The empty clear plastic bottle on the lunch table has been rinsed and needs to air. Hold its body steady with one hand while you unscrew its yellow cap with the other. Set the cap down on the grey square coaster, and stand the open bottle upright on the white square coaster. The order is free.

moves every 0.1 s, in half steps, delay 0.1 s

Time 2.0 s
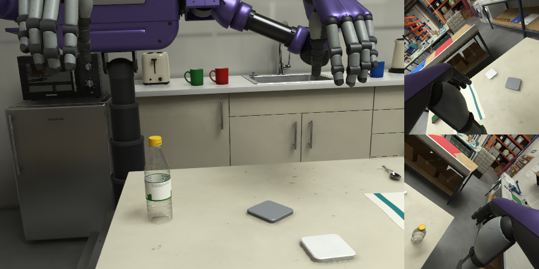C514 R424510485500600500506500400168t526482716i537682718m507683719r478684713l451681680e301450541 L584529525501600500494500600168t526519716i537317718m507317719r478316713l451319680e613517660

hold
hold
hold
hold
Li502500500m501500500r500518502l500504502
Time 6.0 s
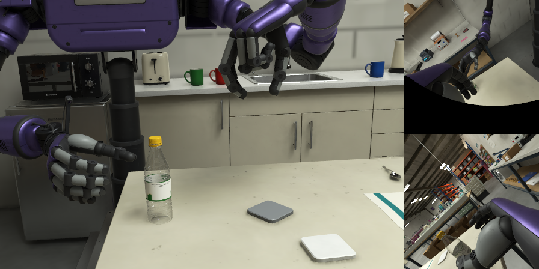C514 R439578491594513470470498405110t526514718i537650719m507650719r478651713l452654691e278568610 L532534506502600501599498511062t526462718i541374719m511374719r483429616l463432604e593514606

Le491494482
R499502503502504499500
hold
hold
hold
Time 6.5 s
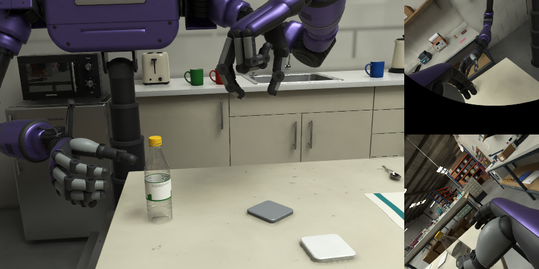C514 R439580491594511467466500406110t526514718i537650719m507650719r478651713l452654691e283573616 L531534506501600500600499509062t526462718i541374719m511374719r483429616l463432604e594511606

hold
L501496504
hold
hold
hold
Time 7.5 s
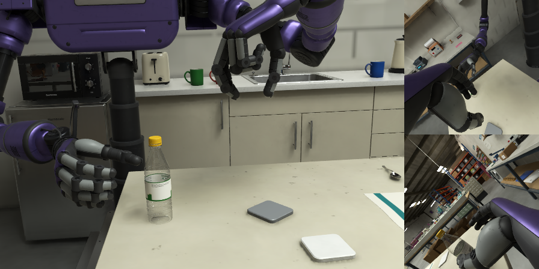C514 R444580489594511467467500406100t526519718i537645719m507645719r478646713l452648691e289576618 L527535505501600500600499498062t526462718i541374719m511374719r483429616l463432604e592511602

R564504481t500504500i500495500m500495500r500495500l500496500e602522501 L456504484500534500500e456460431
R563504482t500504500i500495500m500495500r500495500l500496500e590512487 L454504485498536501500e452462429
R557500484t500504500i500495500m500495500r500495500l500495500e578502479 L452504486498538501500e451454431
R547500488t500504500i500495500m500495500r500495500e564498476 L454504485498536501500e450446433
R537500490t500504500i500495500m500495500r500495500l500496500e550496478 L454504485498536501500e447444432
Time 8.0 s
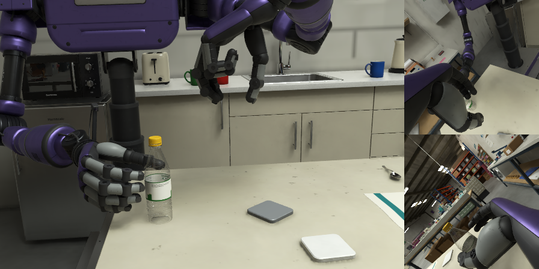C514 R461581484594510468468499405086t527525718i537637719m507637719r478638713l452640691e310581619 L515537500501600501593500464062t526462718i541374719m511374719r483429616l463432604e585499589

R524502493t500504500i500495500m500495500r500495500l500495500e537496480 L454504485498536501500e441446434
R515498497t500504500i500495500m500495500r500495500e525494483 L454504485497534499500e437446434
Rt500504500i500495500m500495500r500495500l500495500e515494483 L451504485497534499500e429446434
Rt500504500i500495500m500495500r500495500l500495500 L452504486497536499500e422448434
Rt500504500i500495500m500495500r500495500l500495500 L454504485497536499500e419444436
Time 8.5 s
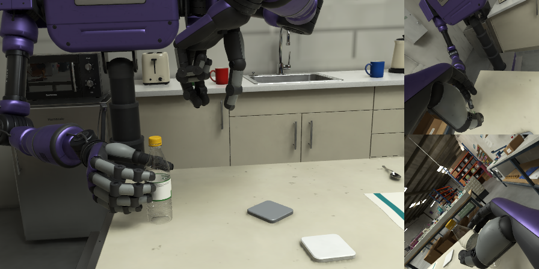C514 R465581482594511467466500406072t527530718i536629719m507629719r478630713l452633691e317581617 L503539495500600501575501434062t526462718i541374719m511374719r483429616l463432604e574484575

Rt500504500i500495500m500495500r500495500l500495500 L454504485497536499500e413446438
Rt500504500i500495500m500495500r500495500l500495500 L454504485497536499500e404452439
Rt500505500i500495500m500495500r500495500l500495500 L451504485497536499500e400452444
Rt500505500i500495500m500495500r500495500l500495500 L452504486497536499500e394452446
Rt499500500i500495500m500495500r500495500l500495500 L452506486498536497500e386466452
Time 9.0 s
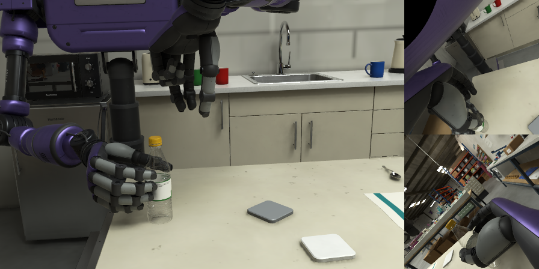C514 R465582482594511466466500406060t527536718i536622719m507622719r478622713l452625691e317581617 L491541491500600501547501412062t526462718i541374719m511374719r483429616l463432604e556470562

Rt500504499i500498499m500499499r500495500l500496500 L452504486496536498500e380470451
Rt500514498i500495499m500498499l500497500 L452506486496536498500e380482458
Rt501523496i500493498m500497498 L452506486496538498500e377492464
Rt501523496i500491498r500497499 L452506489498538497500e370488467
Rt500522495i500488497m500493498r500496499l500498500 L452506489498536497500e366478472
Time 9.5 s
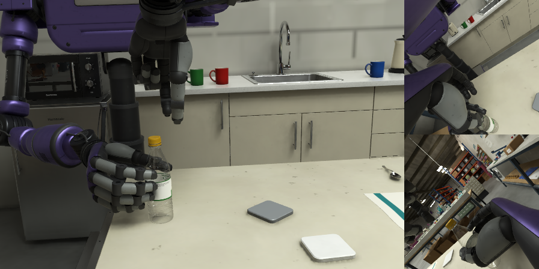C514 R465581482594511466466500406056t527539717i537620719m507621719r478619713l452620691e316581617 L479543486499600501513501401062t526462718i541374719m511374719r483429616l463432604e534461554

Rt500521496i500487497 L454506490498534497500e366480479
L462502490496530498500e381488484
L471500493496524498500e398500489
L480502499496516498500e417510495
L487502502497510499500e435520496
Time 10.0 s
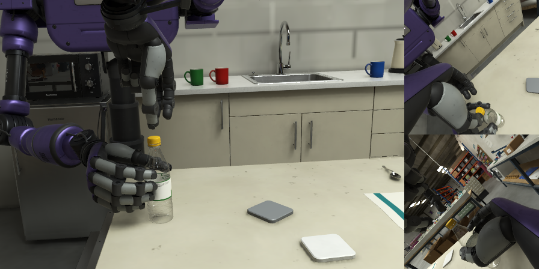C514 R465581482594511467466500406055t528539717i537620719m507620719r478619713l452618691e317580617 L469545482500600502486502401062t526462718i541374719m511374719r483429616l463432604e512452550

Le446524495
hold
R501498502
hold
Lt500495500i500504500m500504500
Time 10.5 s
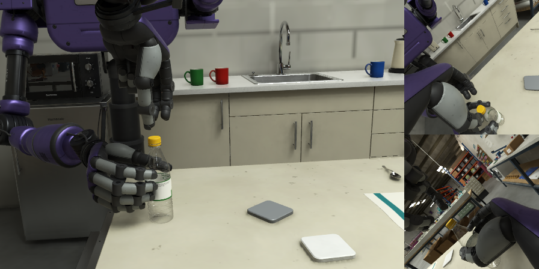C514 R465582482594511466466500406055t528539717i537620719m507620719r478619713l452618691e317580617 L468545482500600501483501401062t526462718i541374719m511374719r483429616l463432604e509450550

L501508504m500505500
L499516506t500495500i500504500
L496534505t500496500i500504500m500505500
L496544505t500496500i500504500m500505500
Rt499521496r500495499 L499548506t500496500i500504500m500505500
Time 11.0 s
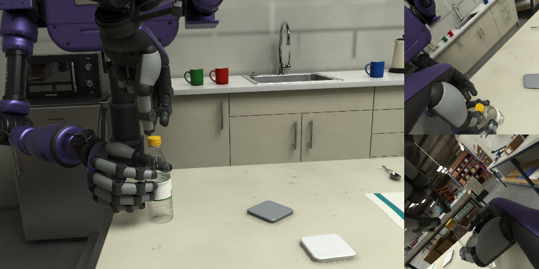C514 R465582482594511466466500406055t528539717i537620719m507620719r478619713l452618691e317580617 L467550482500600501483501401050t527456718i541379719m511380719r483429616l463432604e508452550

L499538506t500496500i500504500m500505500
L499526506t500495500i500504500m501505500
L501514504t499495500i500504500m501505500
L502506506t499495500i500504500m500505500
L502502506t500495500i500504500m500505500
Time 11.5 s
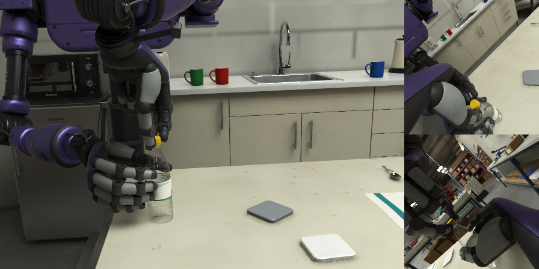C514 R465581482594511466466500406055t528539718i537620719m507620719r478618713l452618691e317580617 L466558482501600501483501401036t526449718i541386719m511388719r483429616l463432604e507459549

Lt500495500i500504500m500505500
Lt500495500i500504500m500505500
Lt500500499i500504500m500505500
Li500504500m500505500
Rt498522496 Lt500501500i500505500m500500499
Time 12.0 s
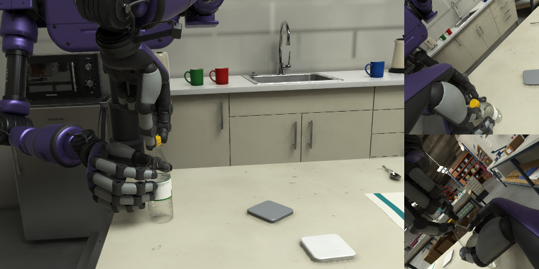C514 R465581482594511466466500406055t527539718i537620719m507620719r478618713l452618691e317580617 L466558482500600501483501401026t526445718i541392719m511395720r483429616l463432604e507459549

Li500505500m500499500
Li500505500
Lt500494498i500502499m500502499r500500499
Lt501485496i499505498m499507497r500500495l500499496
Lt502478494i498508497m499510496l501499495
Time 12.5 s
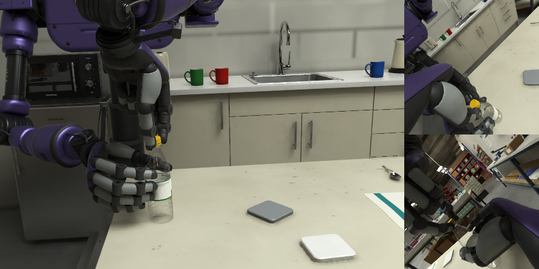C514 R465581482594511466466500406055t527539718i537619719m507620719r478618713l452618691e317580617 L466558482500600501483501401024t526445718i542396719m511395719r483429615l463432604e508459550

Lt502483495m499508497r500500495
Lt502481495i498510497m500508497r500500495l501499496
Lr499500495l501499496
Lr499499495l501499496
Lr500499495l501499496
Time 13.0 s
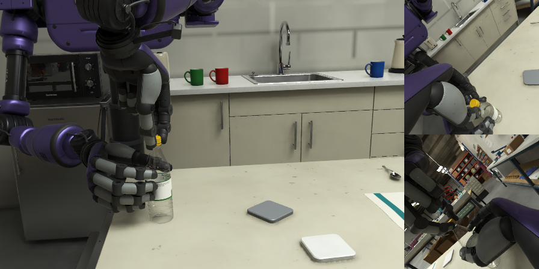C514 R465581482594511466466500406055t527539718i537619719m507620719r478618713l452618691e317580617 L466558482500600501483501401021t526443717i541396719m511397719r483429607l463430596e507459549

Lr500499495l500499496
L502498506499498498500
L502498506499488498500r499499496l500499497
L501498504500474500500e464532500
Re508498487 L502498503498444501500t502480494i498511496m499509496r499498497l500498498
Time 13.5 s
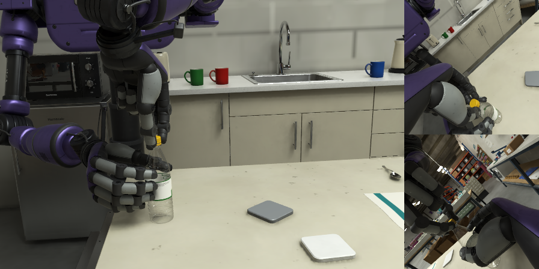C514 R465581482594511466466500406055t527539718i537619719m507620719r478618713l452618691e317580617 L466558482501600501489501401021t525443717i541396719m511396719r483428601l462428591e508459550

Rt498522495i499489498r501495498 L504498502498418501500t504477493i498511496m499511496r500498498
L506496501498404504500t507475492i498512496m499513495r500497498l500499499
L504500502497408507500t511474492m499515494e597526515
L501496502498438508500t515474492m499516493r499498499
Rt498519496i499486497 Lt517474492
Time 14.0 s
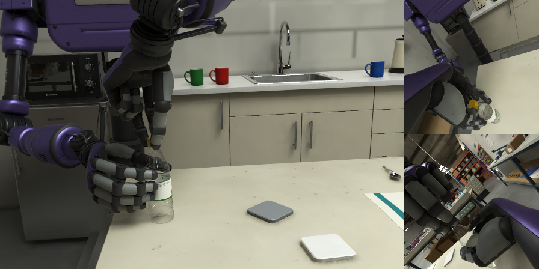C514 R466581482594510468468500405054t527540717i537621720m507621720r478620713l452618691e316580617 L467559482504600501558498418018t515441716i542400718m511395719r483425598l461427589e528458552

Lt519474493
L499494503498498504500
Lt520474492
hold
L497496502498496501500t521474492i497510496m499516493
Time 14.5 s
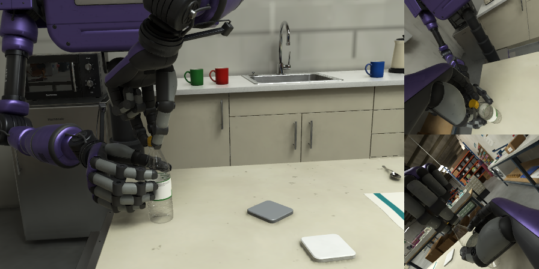C514 R465581482594510468468500405054t527540717i536620720m507621720r478619713l452618691e316580617 L467558482501600501561500421018t517441716i542400718m511395719r482425598l461427589e533458554

L497496502500484500500
L499496503500474500500t521474492i496511496
L501496504498478501500
L501496504497488502500
L501496504t510475492i497516495m500510495
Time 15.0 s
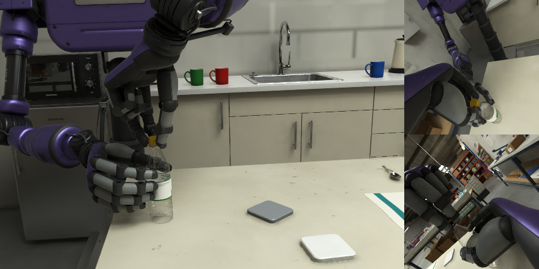C514 R466581482594510468468499405055t526539717i536619720m507620719r478619713l452618691e316580617 L467558482501600501570500429019t532442717i541394720m510401718r482425598l461427589e538458555

Rt499522496i500490498r501496499 Lt501479493i497517494m501503498r500499499
L502496503501498502500t498482495i497515495m501501499
L503496505500482500500t498483495i497515495
L502498506498464501500t498481494
L503496505498440501500t499478493i498517494m500505497
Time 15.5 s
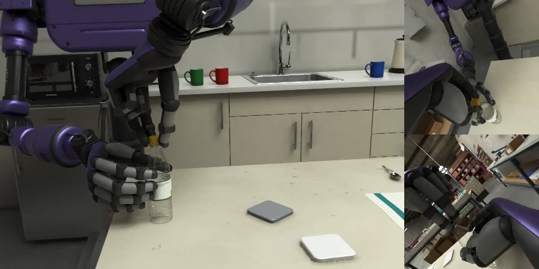C514 R465581482594511467466499406055t525538717i537619720m507620719r479619713l452618691e317581617 L467558482502600501577499436019t532442717i541394720m511400718r482425598l461427589e541458556

L502496503497418502500t501475492i497518494m500507497
L502496503495412503500t501474492
L502496506496414505500e585480551
Re509496484 L502496506496422508500
Rt501522496i499490497m500495499r500496499 L501496504496432508500
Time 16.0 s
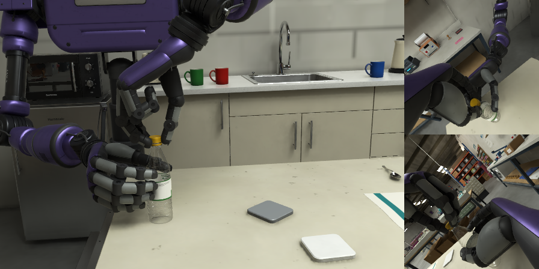C514 R465581482594510467466499406055t525538717i537619720m507620719r479619713l452618691e316581617 L467558482503600502600496505019t530443717i542395719m511400717r482425598l461427589e566450569

L501496504496438505500
L499498506497446502500t500474491e490444507
L496496505496454501500
L496498505496458498500
L498498504496460498500
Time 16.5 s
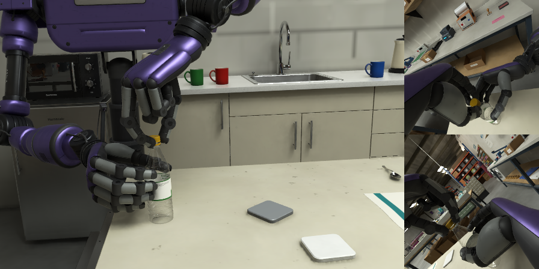C514 R465581482594510467467499406055t526539717i536619719m507620719r479619713l452618691e317581618 L467558482500600501583499555019t529442717i542395719m511400718r482425598l461427589e571429577

L499498503498466497500
L498498504498474497500e426452480
L499498506499482496500e461492481
L497498507499484496500t500475492e488520482
L497500507499484496500e502534482
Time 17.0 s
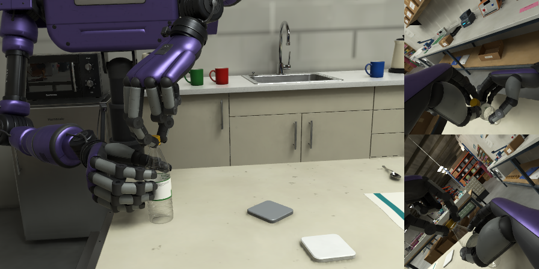C514 R465581482594510467467499406055t526539717i536619719m507620720r479619713l452618691e317581618 L467558482499600501565500576019t529442717i542394720m511399718r482425598l461427589e554406577

L496500505499482496500e505536482
L497500507499482496500e502534482
L499500506499482498500
L499500506497482499500
L497500507500480500500
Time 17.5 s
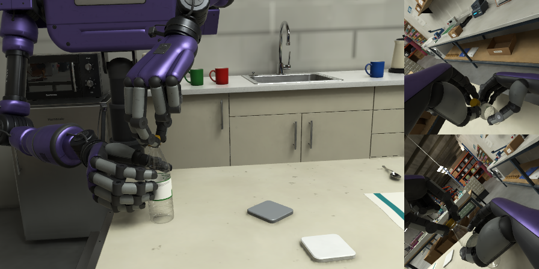C514 R465581482594510467466500406055t527539718i536620719m507620720r479619713l452618691e317581617 L467558482501600501551499586019t528442717i542394720m511399718r482425598l461427589e556408578

L497500507500468500500e513554479
L498500504500452500500e508564473
L499500506499442498500
L498498504499432498500t500475492i497518494
L493498504501422497500e413512445
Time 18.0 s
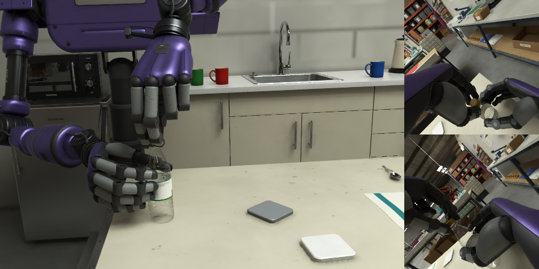C514 R466581482594511467466500406055t527539718i536620719m507620720r479619713l452618691e317581617 L467558482499600500512500599019t528442717i542395720m511399718r482425598l461427589e561418576

L495500503502414496500e384506438
Ri500488498m501493498 L496498501502412496500e372510439
L497498502504410495500
L497498502504410495500e373536443
L497498502504412495500
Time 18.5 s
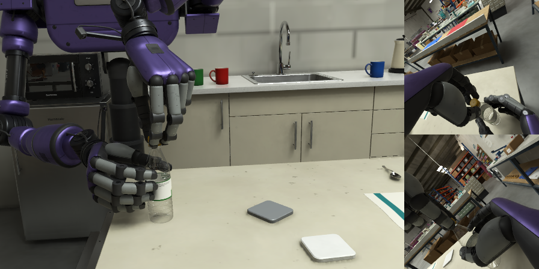C514 R465581482594511467466500406055t528539718i537620720m507620720r479619713l452618691e317581617 L467558482498600499435499576019t526442717i542395719m511398718r482425598l461427589e539419565

L494498502503412493500e384556453
L495498503504410495500
L496498501502410496500e399570464
L498500501502412499500
L498498501502412499500
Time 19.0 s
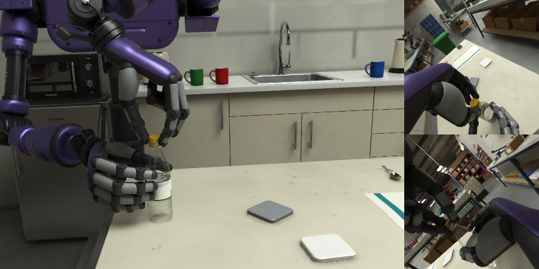C514 R466581482594511466466500406054t528539718i537620720m508620720r479619712l452618691e316580617 L467558482500600499400500500019t526442717i542395719m511398718r482425598l461427589e515429555

L498498501502412499500
L499502503500412500500e428584479
Rt497520496r500497499 L498504504500430500500e422546492
L498498504498454501500e413504500
L499494503498470501500e408490506
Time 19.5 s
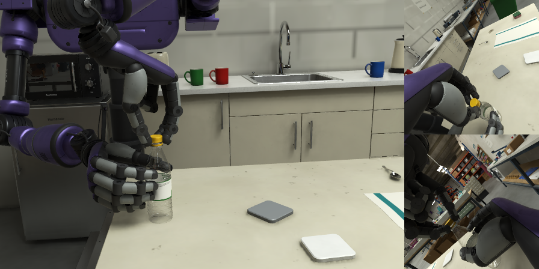C514 R466581482594511466466499406055t527539718i537619720m508620719r479619712l452618691e316580617 L467558482501600502428502431019t526442717i542395719m511398718r482425598l461427589e501442551

L500490500496480501500e428504500
L501488497
Rt500521496m500494498r500497499 L503488501
Lt501477493m500508496
Lt500483495i496514495m500505498l501500499
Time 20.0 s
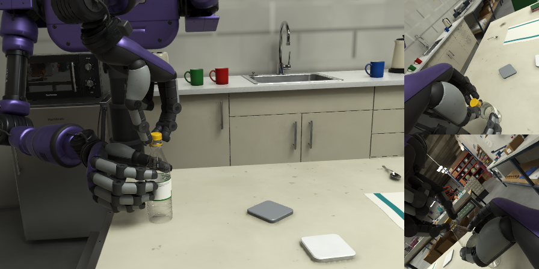C514 R465581482594511466466500406055t526539718i537619720m508620719r478619712l452618691e317580617 L467556482500600500436500423019t526442717i542395719m511398718r482425598l461427589e491434553

Lt500484496l501500500
Rt499518496i499490497m500495498r500498500
Rt500508499i500496499m500498499r500499500 L499488503t501483495
Rt500499500i500501500m500501500r500501500l500501500 L499474503
Rt500498500i500502500m500502500r500502500l500502500 L507454503500506500500e496524493
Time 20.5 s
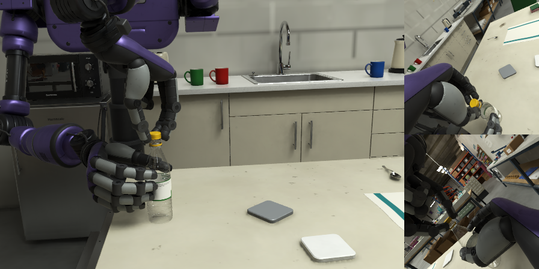C514 R465581482594511466466500406056t526538718i536620720m507620719r478619712l452618691e317580617 L466555482500600500436500423020t525443717i541396719m511398719r482425597l461427589e491434553

Rt500497500i500503500m500503500r500503500l500504500 L515444504500514500500t502481494e520520494
Rt500497500i500504500m500504500r500504500l500505500 L525458505500526500500t502478494i497515495m500507497e535524491
Rt500491500i500512500m500511500r500512500l500517500 L531482506503534501500t503475492i497517494m500508496e530526492
Rt500485500i500518500m500518500r500517500l501519500 L532500505503538501500t503474492m500509496e523520494
Rt500485500i500519500m500519500r500518500l501519500 L534504504502538499500e524518496
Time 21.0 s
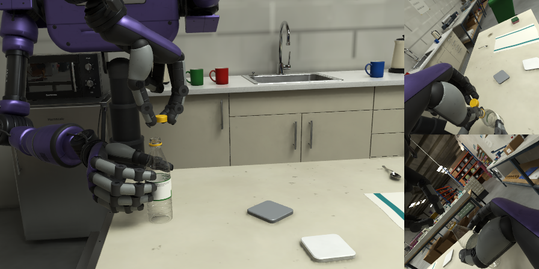C514 R466582482594511466466500406073t526530718i537629720m507629719r478629713l452631692e317581617 L472546482500600500421500438020t526443717i541396719m511398718r482425597l461427589e502428555

Rt500491500r500514500 L535502505502538499500e532524493
Rl500508500 L534500504502536499500e534522497
R493498504l499505500 L534500504502536499500e539524498
R481496508 L532502505502536499500e542526498
R460492515 L532500505500536500500e546522500
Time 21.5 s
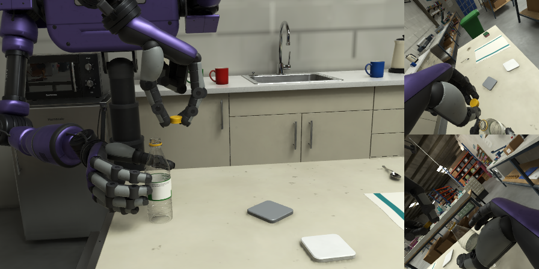C514 R464582482594511466466500406100t526518718i537645720m507645719r478646713l452649691e316581617 L481547482500600500404500470020t526443717i541396719m511398718r482425597l461427589e516424557

R444488523 L533500507500536500500e552526501
R430484528e443498516 L533500507500536500500e550526503
R425478529e444500523 L533502507500536500500
R426470526e436494516 L534502504500536500500
R429464526e433486504 L534502504500536500500
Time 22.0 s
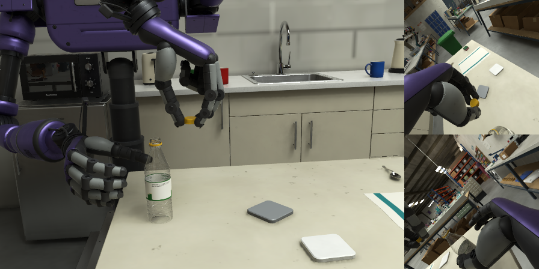C514 R448578488593512466465501406101t526518718i537645720m507645719r478646713l451649691e301581622 L490547483500600500400500506020t526443717i541396719m511398718r482425597l461427589e534424561

R440464521e440482497 L535508505500536500500
R452470518e453484495 L541514507499536498500e554524512
R467478512e471488493 L543520507499536498500e568548512
R480486509 L545528506500536500500
L547534505499536503500
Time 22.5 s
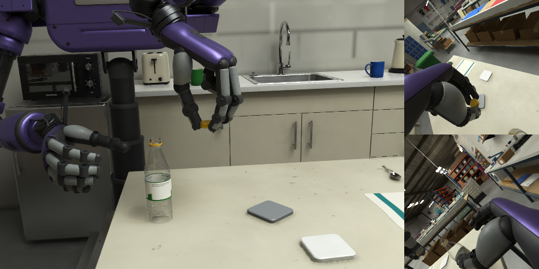C514 R434571493593512466466500406101t526518718i537645720m507645719r478646713l451649691e284577625 L500551483501600501409501541020t526443717i541396719m511398718r482425597l461427589e551424567

R497496502 L548538506499536503500e576558524
L552544509498536501500e577568525
L556554508498536501500e575572529
L555556506498536501500e577576535
L556556508498536501500e572572539
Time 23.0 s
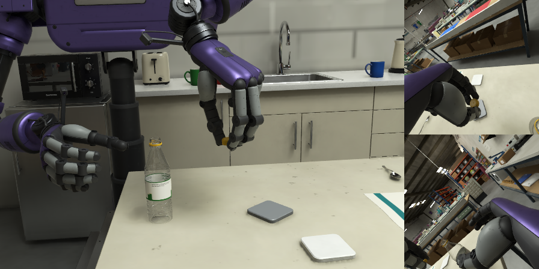C514 R434570493594511466466500406101t526518718i537645720m507645719r478646713l451649691e283577626 L513563484502600501429500570020t526443717i541396719m511398718r482425597l461427589e573434577

L558556507497536502500e571578544
L558558507498536504500e571576551
L558560507498536504500e560564549
L557558505495536503500e551560548
L555558506495534503500e550568549
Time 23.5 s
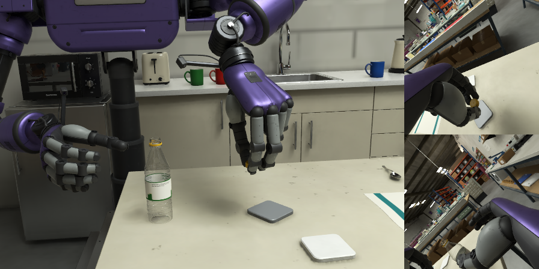C514 R434570493594511466466500406101t526518718i537645720m507645719r478646713l451649691e283577626 L527578484502600502458499591020t526443717i541396719m511398718r482425597l461427589e593450591

L556562508497532502500i497518493m500508497e537560540
L545566506495524503500e520548523
L527562504495514503500e504538502
L511548505
L505532504
